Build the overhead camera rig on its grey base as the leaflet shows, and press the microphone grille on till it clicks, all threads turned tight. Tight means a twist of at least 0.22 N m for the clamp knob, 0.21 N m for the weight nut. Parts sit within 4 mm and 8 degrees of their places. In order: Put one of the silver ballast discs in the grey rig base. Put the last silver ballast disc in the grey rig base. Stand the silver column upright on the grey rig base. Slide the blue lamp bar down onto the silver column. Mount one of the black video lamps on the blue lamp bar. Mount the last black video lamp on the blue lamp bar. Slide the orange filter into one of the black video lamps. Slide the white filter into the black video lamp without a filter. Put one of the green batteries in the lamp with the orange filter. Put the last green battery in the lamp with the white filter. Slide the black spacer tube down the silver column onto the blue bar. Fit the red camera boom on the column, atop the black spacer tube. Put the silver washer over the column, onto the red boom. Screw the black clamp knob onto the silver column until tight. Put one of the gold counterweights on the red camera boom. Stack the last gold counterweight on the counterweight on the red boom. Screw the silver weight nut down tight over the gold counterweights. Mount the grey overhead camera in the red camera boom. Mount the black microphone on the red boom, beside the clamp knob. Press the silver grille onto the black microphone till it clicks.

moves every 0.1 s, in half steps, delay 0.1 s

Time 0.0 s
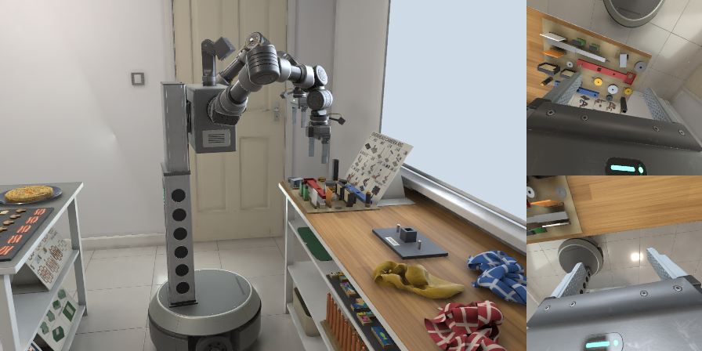C515 R551592647500600500528500404110e500507615 L541578761500600500472500596110e494487804

hold
R506496511500494500500
R514488528500486500500e516470528
R527480550500478500500
R534476568500470500500
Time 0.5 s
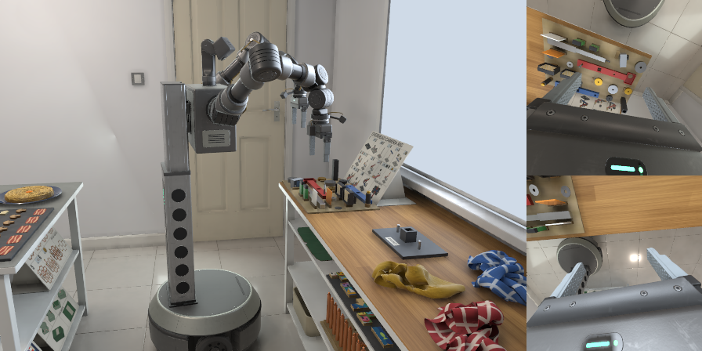C515 R553591650500600500534500406110e502505617 L541578760500600500472500596110e494487804

R539474577500466500500
R543472579500464500500
R541472578500464500500
R540472575501466498500
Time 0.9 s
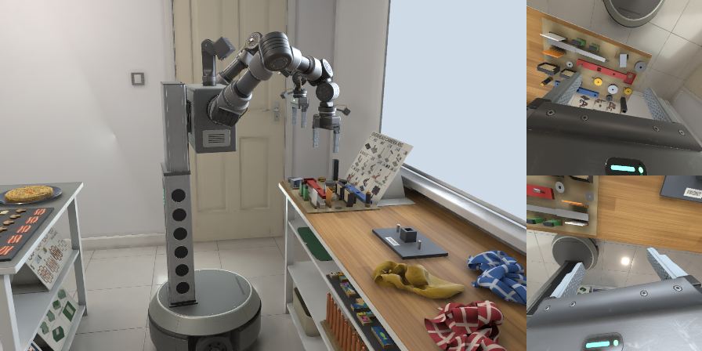C515 R562585667500600499558500418110e513494634 L541578761500600500472500596110e494487804

R532476563503472499500
R524482547502478501500e526500530
R514490528500486500500e521510513
Re510508502
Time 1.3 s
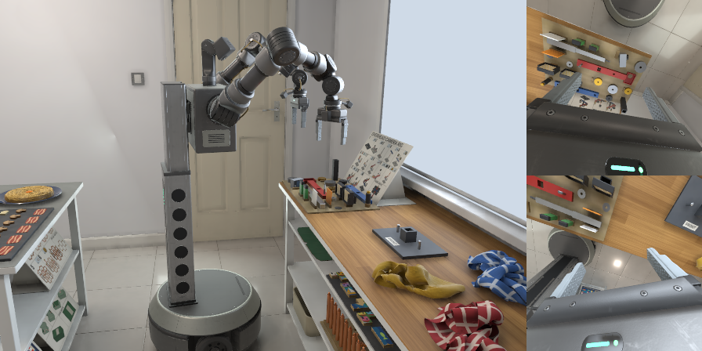C515 R567581677500600500570500428110e517492641 L541578761500600500472500596110e494487804

R502498501
hold
hold
hold
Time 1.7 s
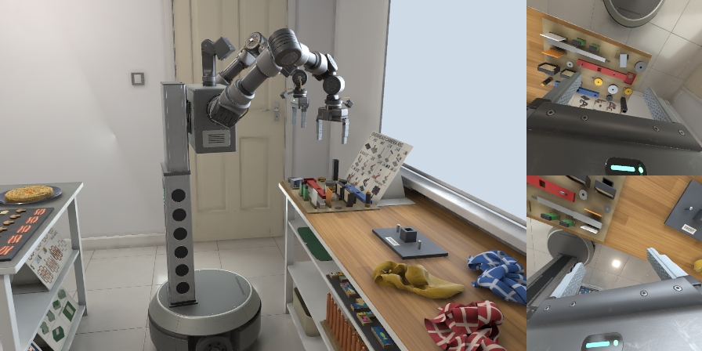C515 R568581678500600500571500429110e519493642 L541578761500600500472500596110e494487804

L498504504
L498522514500494500500
L497544527500488500500
L498566542500482500500
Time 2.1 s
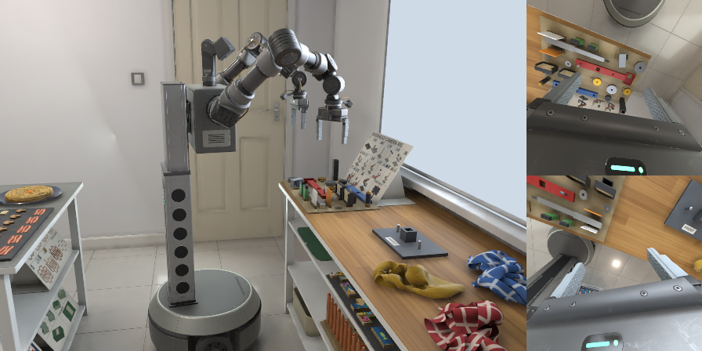C515 R567581678500600500571500429110e519493642 L541582763500600500468500595110e495489807

L497582553500476500488
L496592557500472500500
L496594557500470500478
L497594555500468500500
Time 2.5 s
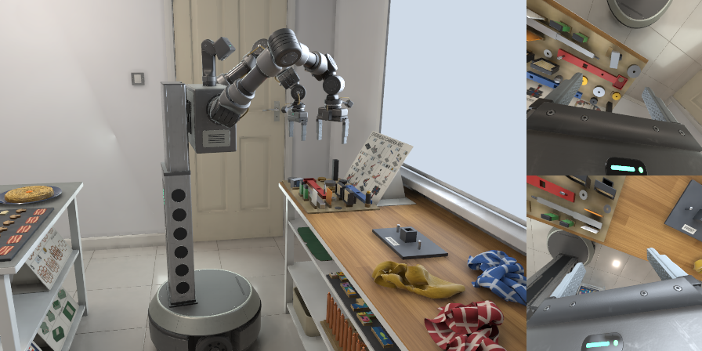C515 R568581678500600500571500429110e519493642 L541600774500600500452500587092e503497816

L497594555500466500485
L495594554500466500500
L496596557500466500494
L497596555500466500500e532580552
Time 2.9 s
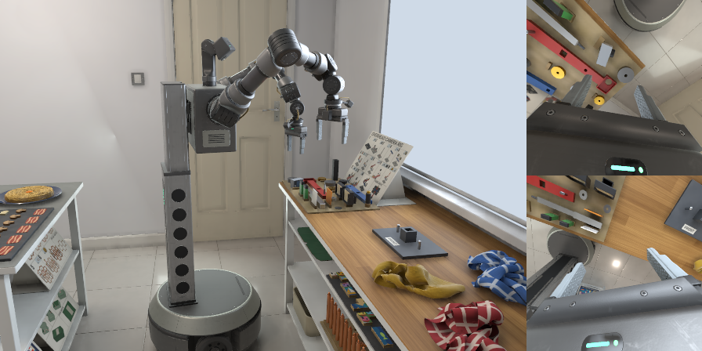C515 R568581678500600500570500429110e519493642 L540616784500600500434500576071e509506823

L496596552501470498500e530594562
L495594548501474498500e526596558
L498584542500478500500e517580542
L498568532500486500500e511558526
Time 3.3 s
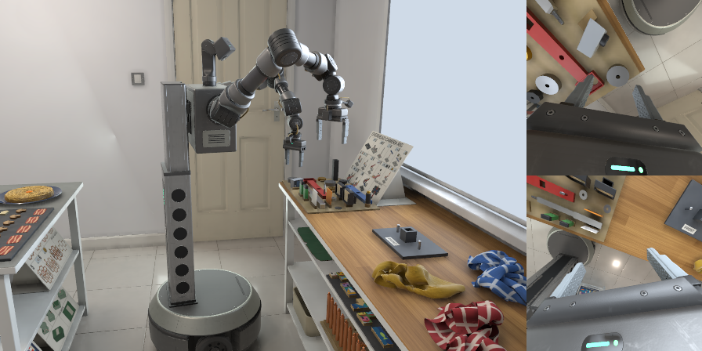C515 R568581678500600500570500429110e519493642 L539636794500600500421500561071e515524834

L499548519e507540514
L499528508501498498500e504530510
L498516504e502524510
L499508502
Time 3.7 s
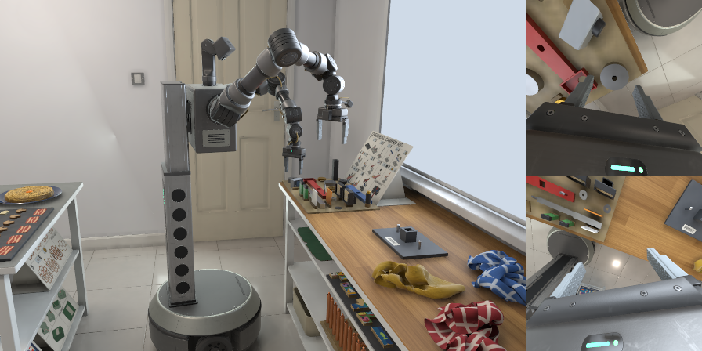C515 R568581678500600500570500429110e519493642 L539645797500600500418500557071e516534838

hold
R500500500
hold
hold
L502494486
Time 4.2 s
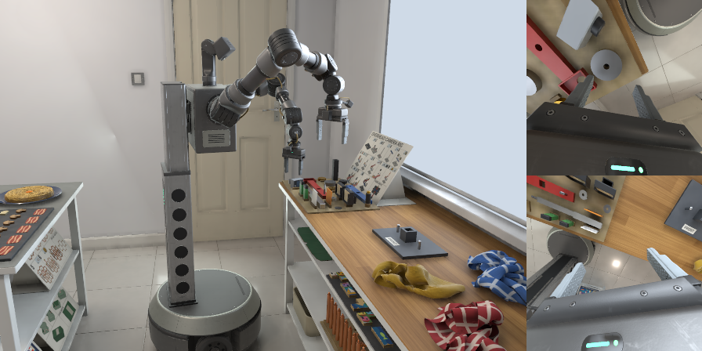C515 R568581678500600500570500429110e519493642 L539645798500600500418500557071e516535839

L505490472
L506492466500502500500
L504498469
L502504479
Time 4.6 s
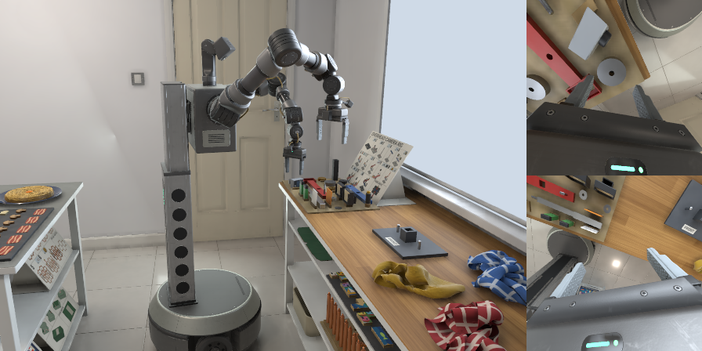C515 R568581678500600500570500429110e519493642 L540644792500600500418500557071e518535834

L502506490
L502504496
hold
hold
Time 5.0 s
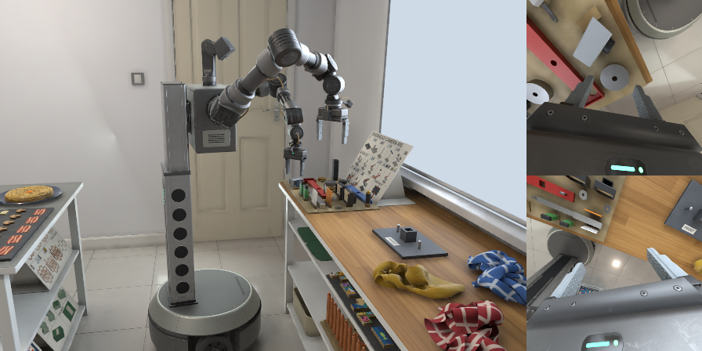C515 R568581678500600500571500429110e519493642 L540645790500600500418500557071e518536833

L500524500
L499546502
L497556501
L499544502
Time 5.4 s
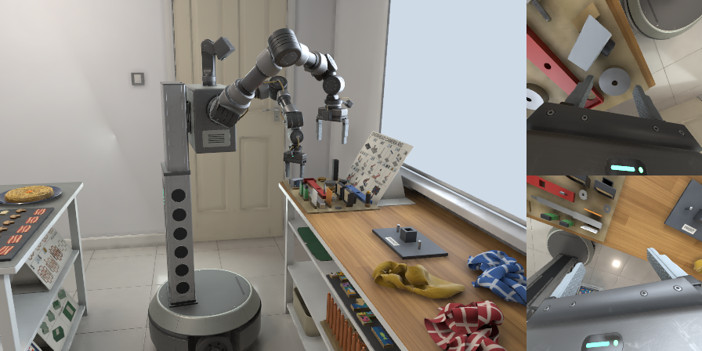C515 R568581678500600500570500429110e519493642 L540651790500600500418500557071e519540832

L500526500
L498510499500498500500
hold
L500500500500500500494
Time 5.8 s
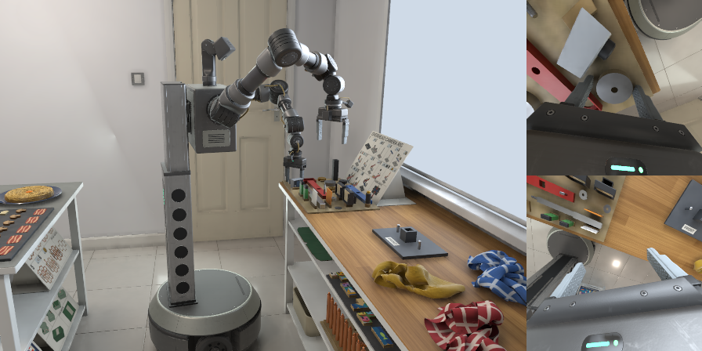C515 R568581678500600500570500429110e519493642 L540655790500600500418500557071e519545832

hold
hold
hold
L500498500500500500460
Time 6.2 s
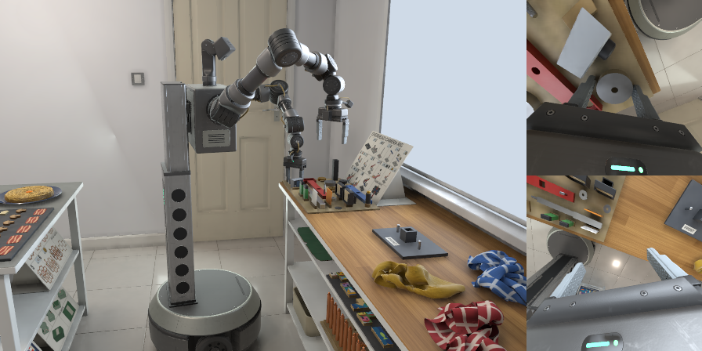C515 R568581678500600500570500429110e519493642 L540655790500600500418500557065e519545832

L500498500500500500460
L500498500500500500490
L500500500500500500490
L500498500500500500490
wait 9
L502476501500494500500
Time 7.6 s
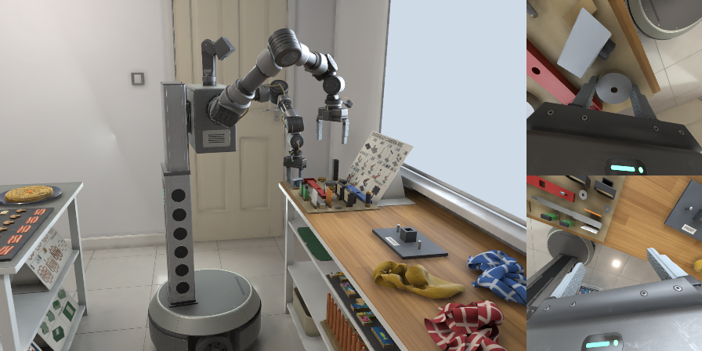C515 R568581678500600500570500429110e519493642 L540655790500600500418500557057e519545832

L506454502500486500500
L517442505500474500500
L527444509500466500500
L535450510500460500500
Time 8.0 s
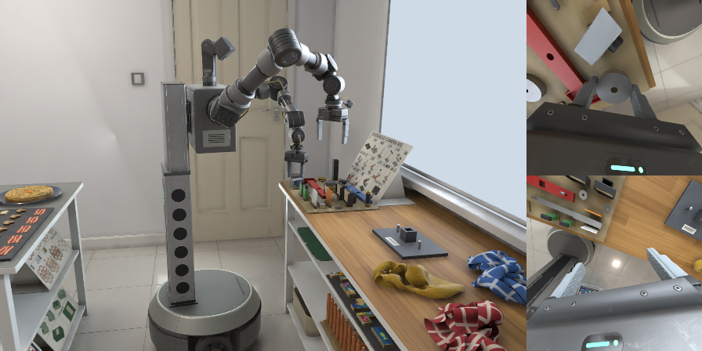C515 R568581678500600500570500429110e519493642 L543646791500600500410500543057e518538833

L538456512500460500500
L539462510500460500500
L540462512500460500500
L542464513500462500500
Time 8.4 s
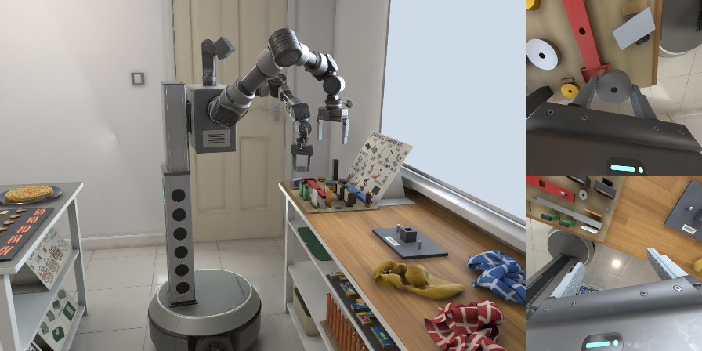C515 R568581678500600500570500429110e519493642 L551638794499600500401499516057e518536834

L544464514500464500500
L538470512501472498500
L531474509501480498500
L522480505500490500500
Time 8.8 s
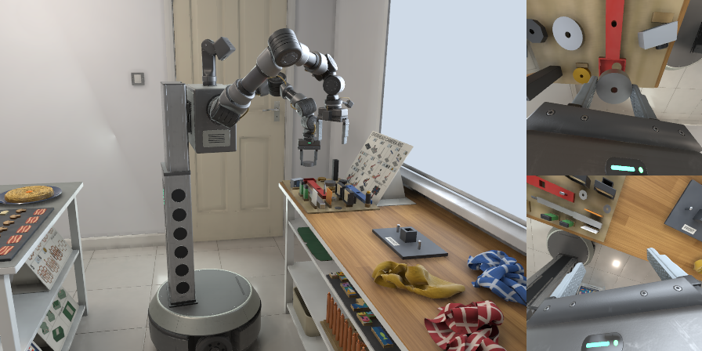C515 R568581678500600500570500429110e519493642 L558633796500600500400500497057e518534833

L516486504500496500500
hold
hold
hold
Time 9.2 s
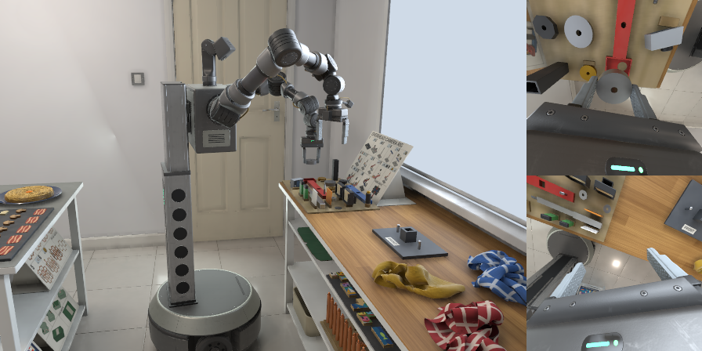C515 R568581678500600500570500429110e519493642 L561631796500600500400500494057e518534832

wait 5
B500500498
L498498499 B500500494
B500500487
L498498499 B500500479
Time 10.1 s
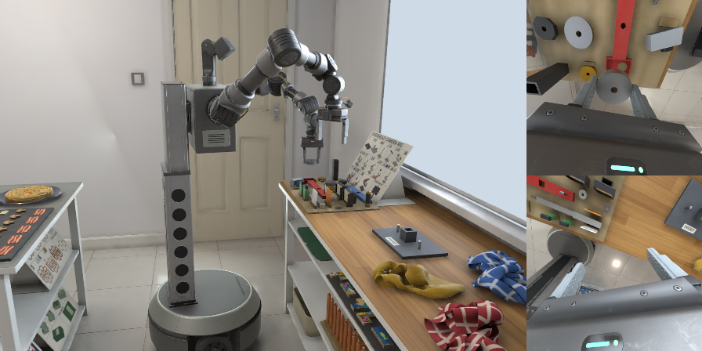C515 R567581677500600500570500428110e517493640 L562631795500600500400500495057e519534830

L501498498 B500500471
R497500497 B500500465
B500500459
L498496499 B500500452
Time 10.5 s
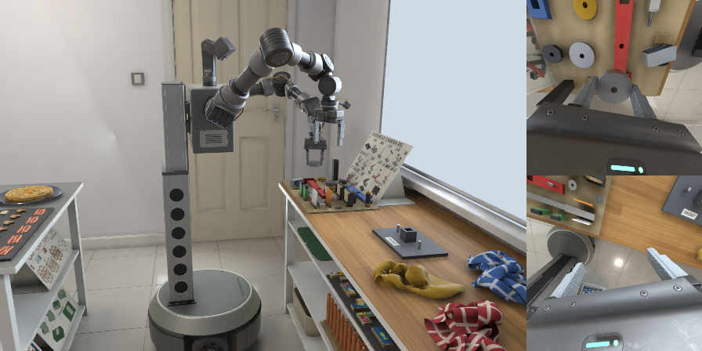C515 R560581664500600500563500422110e506493632 L566631783500600500400500504057e527534821

B500500446
L499496497 B500500441
R497500497 B500500436
B500500430
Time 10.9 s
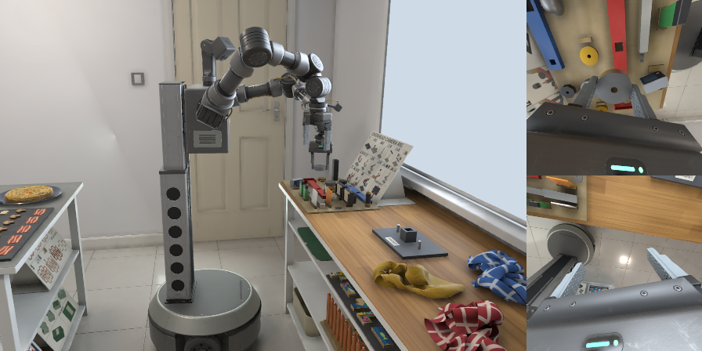C515 R547581646500600500552500414110e491493623 L569631763500600500402500518057e535534808

B500500427
B500500424
L498496499 B500500421
B500500417
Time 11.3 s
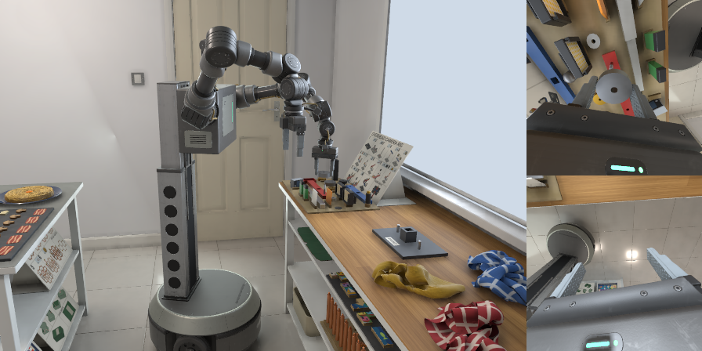C515 R519581620500600500529500404110e454493610 L569631728500600500409500541057e548534776

B500500417
B500500414
R497498501 B500500415
B500500413
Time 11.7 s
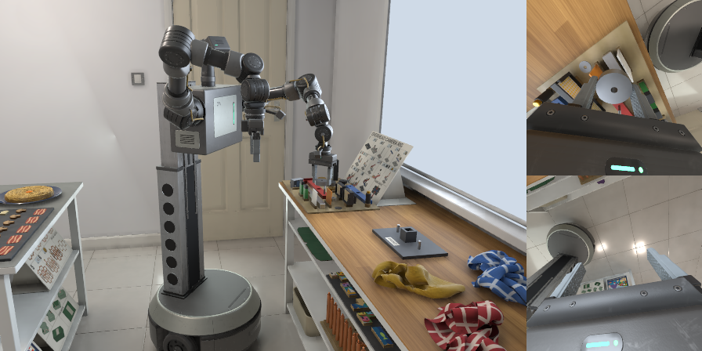C515 R485581601500600500504500400110e419493608 L560631693500600500422500563057e551534745

B500500415
B500500414
B500500418
B500500419
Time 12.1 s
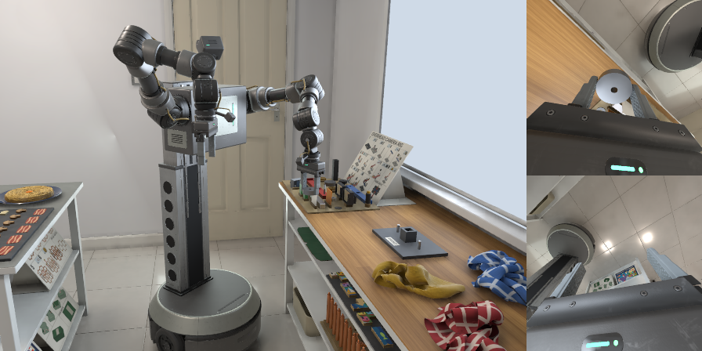C515 R451581593500600500482500402110e394493612 L545631666500600500438500578057e549534722

B500500424
B500500425
B500500431
B500500435
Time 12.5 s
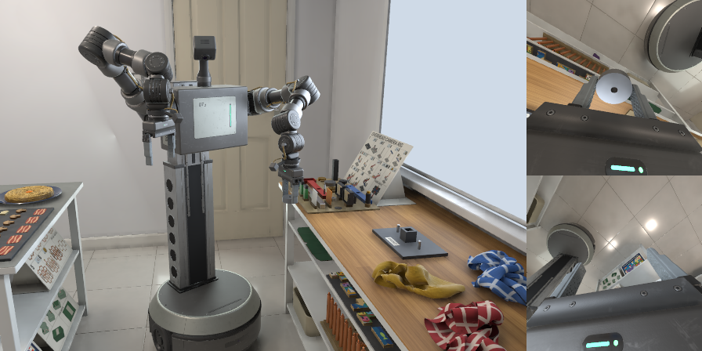C515 R415581591500600500460500408110e364493624 L523631641500600500457500590057e540534695

B500500440
B500500447
R504498502 B500500451
L501498503 B500500458
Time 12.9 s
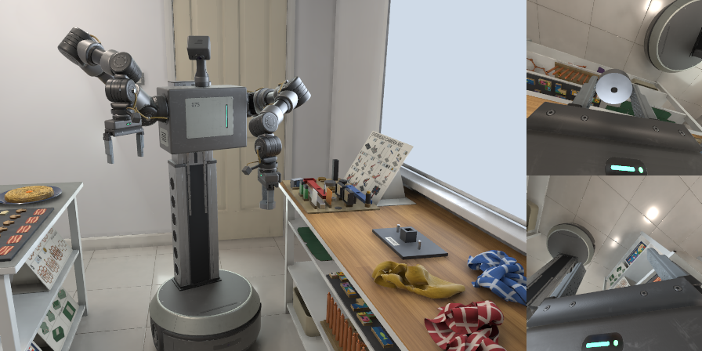C515 R385581597500600500443500418110e339493640 L500631624500600500476500597057e526534672

B500500465
R502500501 L504498502 B500500472
B500500480
B500500486
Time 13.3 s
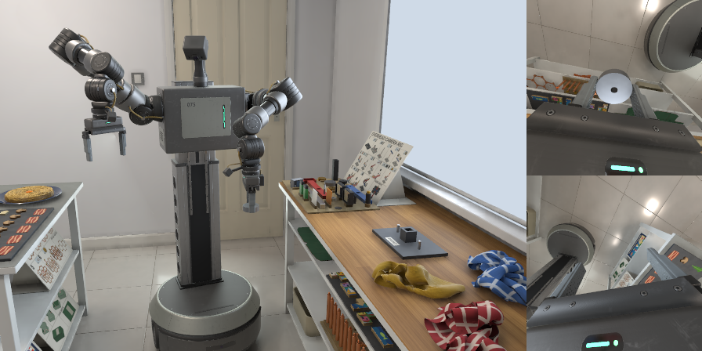C515 R370581602500600500435500424110e330493648 L488631618500600500486500599057e519534664

R504498500 B500500493
B502500498
B508500500
R500500500 L502498501 B515500500
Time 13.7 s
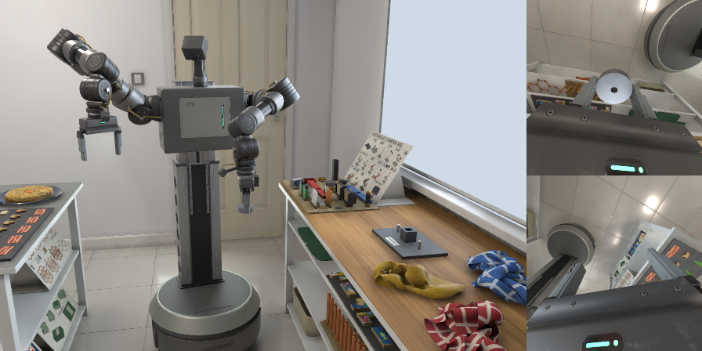C515 R368581603500600500434500425110e329493649 L486631617500600500488500599057e518534662

B523500500
B530500500
B536500500
B542500499
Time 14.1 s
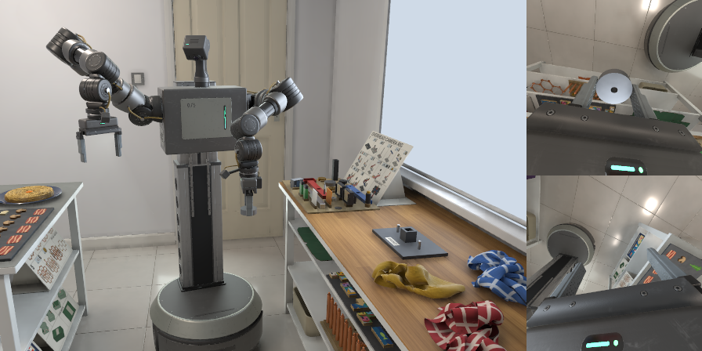C515 R372581592500600500434500425110e333493637 L490631606500600500488500599057e523534650

B548500499
B554500499
B560500499
B563500498
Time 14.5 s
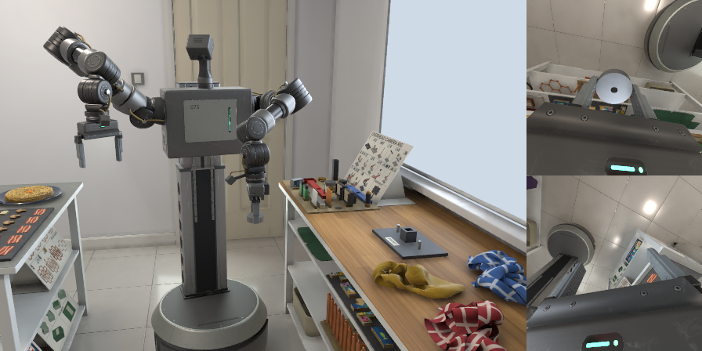C515 R377581576500600500433500425110e339493622 L495631589500600500488500599057e528534634

B567500498
B569500498
B572500499
B573500498
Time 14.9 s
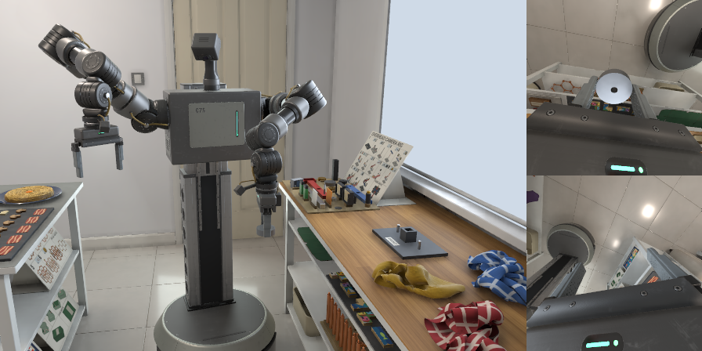C515 R387581546500600500433500426110e350493589 L505631559500600500488500599057e540534600

B575500498
B574500498
B574500499
B572500498
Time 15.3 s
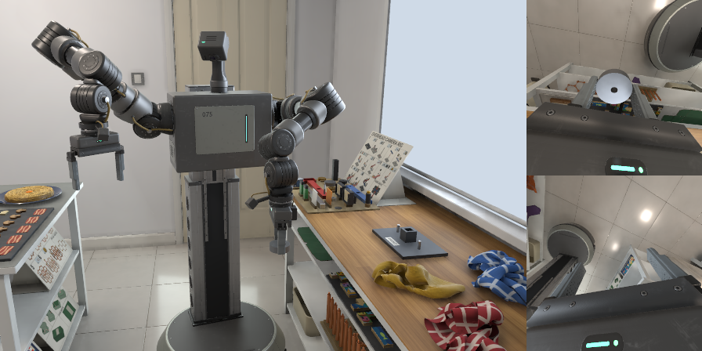C515 R397581516500600500433500426110e360493560 L515631529500600500489500599057e550534570

B569500498
B565500498
B562500499
B558500499
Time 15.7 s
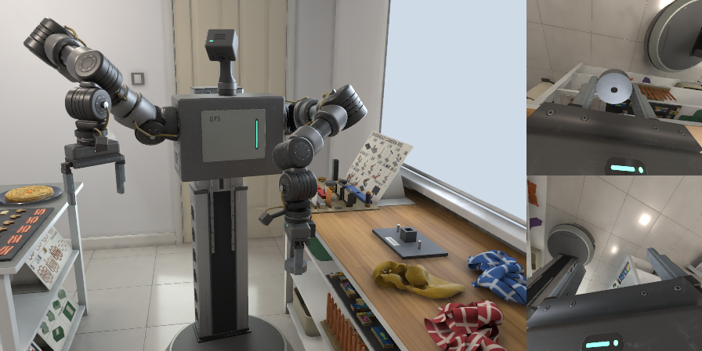C515 R405581492500600500432500426110e367493539 L523631504500600500489500599057e556534549

B553500499
B547500499
B541500499
B535500499
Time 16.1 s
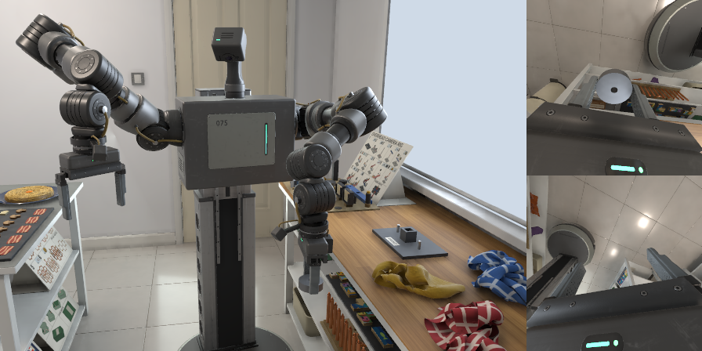C515 R412581470500600500432500426110e374493518 L530631482500600500490500599057e563534527

B528500499
B521500500
B514500500
hold
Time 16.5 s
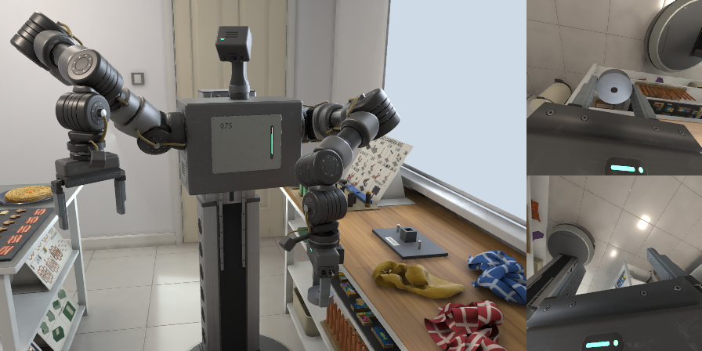C515 R416581458500600500432500427110e378493506 L534631470500600500490500599057e567534515

B501500503
B500500511
B500500521
R505500498 L504498500 B500500530
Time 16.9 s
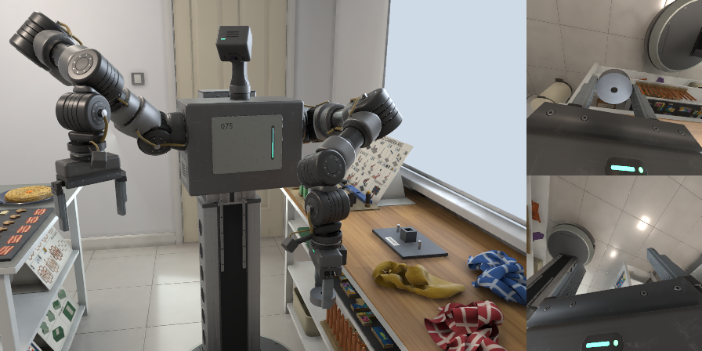C515 R417581457500600500433500426110e379493504 L535631469500600500489500599057e569534514

R507500499500500500500 B500500538
L504498502 B500500545
B500500553
L501496503 B500500559
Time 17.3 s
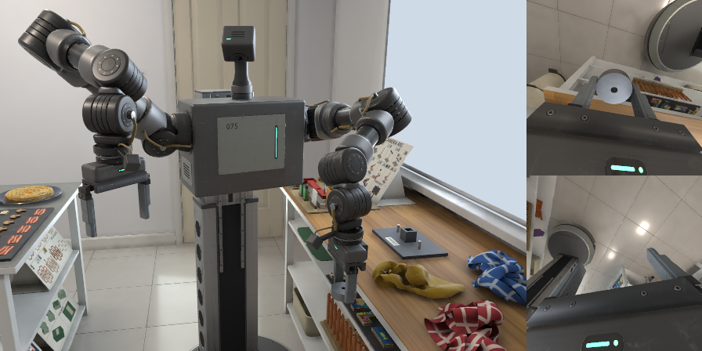C515 R437581450500600500443500418110e394493490 L552631477500600500476500597057e581534529

R502498501 B500500566
B500500571
B500500575
R501500503 L501496503 B500500579
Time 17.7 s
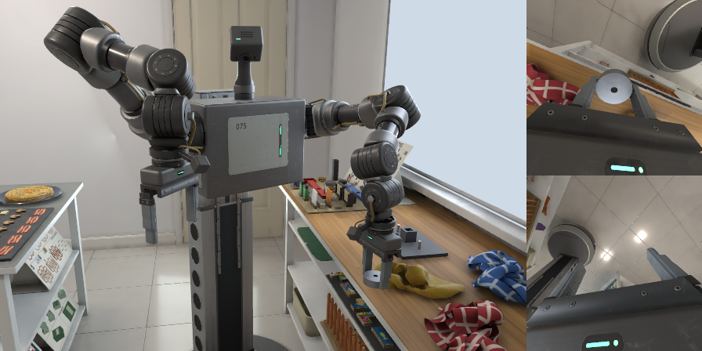C515 R467581444500600500460500408110e419493475 L575631494500600500458500591057e593534551

B499500582
B499500583
R499498502 L499498502 B500500583
B500500583
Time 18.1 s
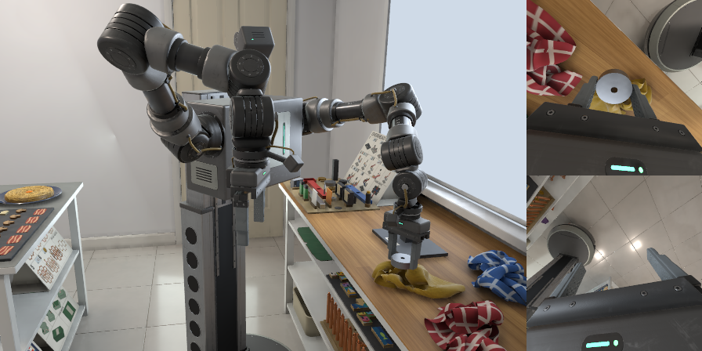C515 R501581445500600500481500402110e443493466 L595631517500600500439500579057e600534573

B500500583
B500500579
B500500576
B500500573
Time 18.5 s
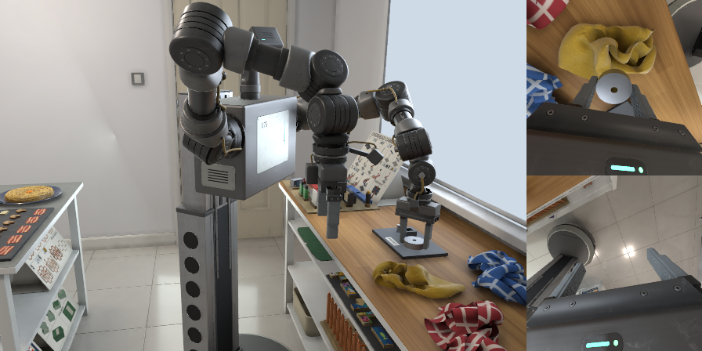C515 R541581457500600500507500400110e484493461 L613631551500600500420500560057e603534610

B500500567
L498496499 B500500561
B500500554
R496500498 B500500547
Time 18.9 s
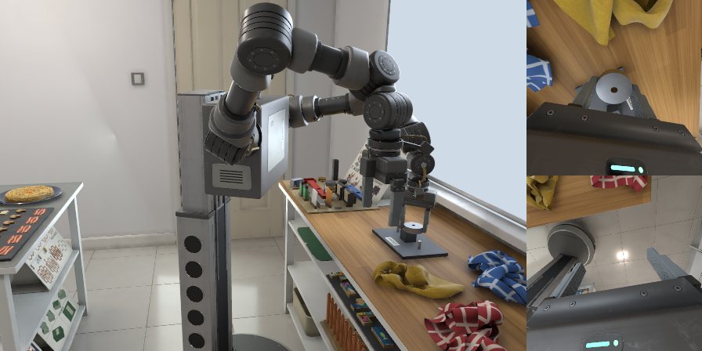C515 R568581472500600500527500404110e510493465 L620631578500600500410500544057e599534633

B500500539
B500500530
L499496497 B500500522
R497498497 B500500513
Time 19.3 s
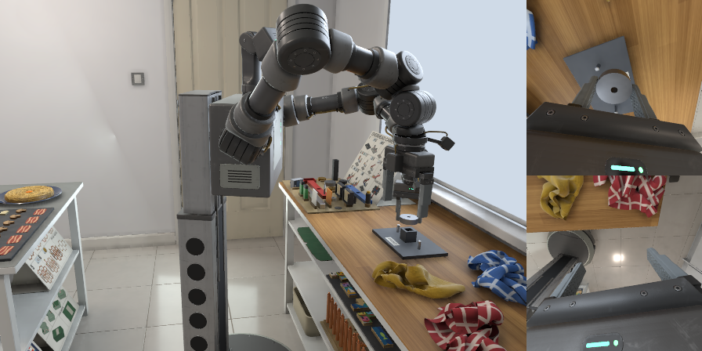C515 R581581482500600500537500407110e522493468 L621631594500600500406500534057e595534644

L497498497
L499498497
R496500498
L500496500
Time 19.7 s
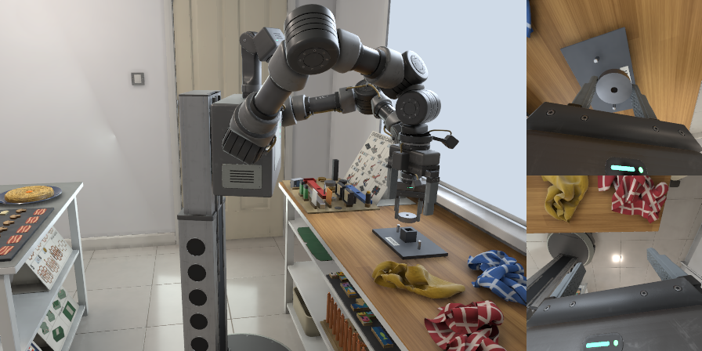C515 R582581483500600500538500408110e523493468 L621631595500600500405500532057e594534644

hold
hold
hold
L504502495500492500500
L510508491500482500500
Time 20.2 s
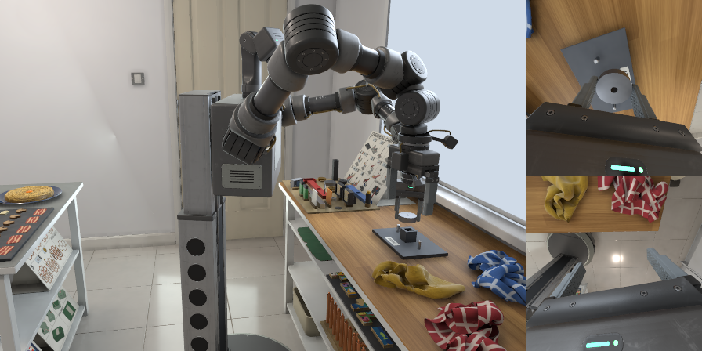C515 R582581483500600500538500408110e523493468 L621631595500600500405500532057e594534644

L514516488500472500500
L513518490500466500500
L510522491500464500500
L509522493501464498500
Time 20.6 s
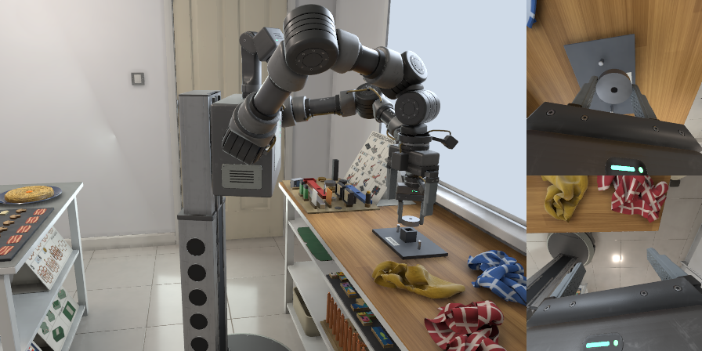C515 R582581483500600500538500408110e523493468 L624635593499600500401499512057e595539641

L508522492501464498500
L508520492500468500500
L507518494500476500500
L506514496500482500500
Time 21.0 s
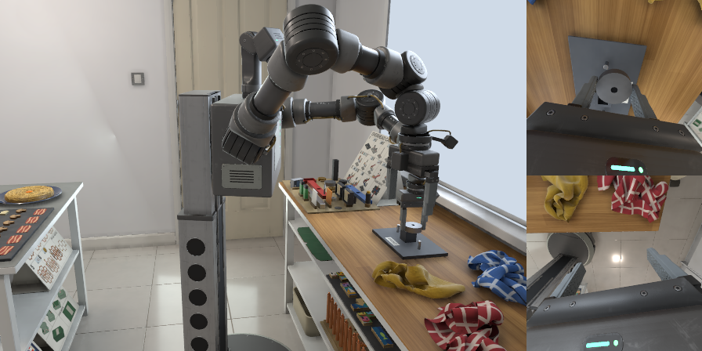C515 R582581483500600500538500408110e523493468 L626640592499600500401499489057e595545638

L503510497
L501506498498496499500
L501502498
hold
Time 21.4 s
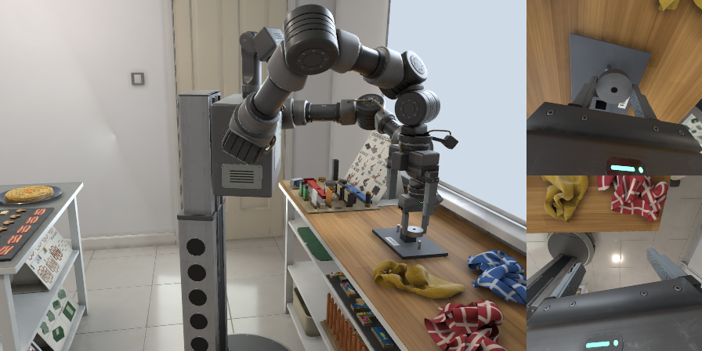C515 R582581483500600500538500408110e523493468 L626642591500600500402500482057e595547638

hold
hold
L516506492502498501500
L530514484
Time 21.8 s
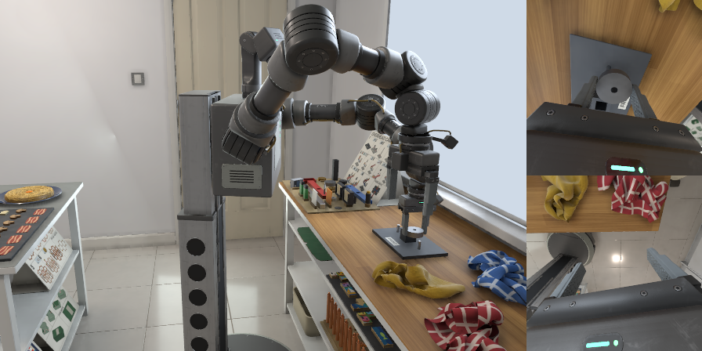C515 R582581483500600500538500408110e523493468 L627642591500600499402500482057e595547638

L524516484
L509514493501500498500
L501514498
L499516502
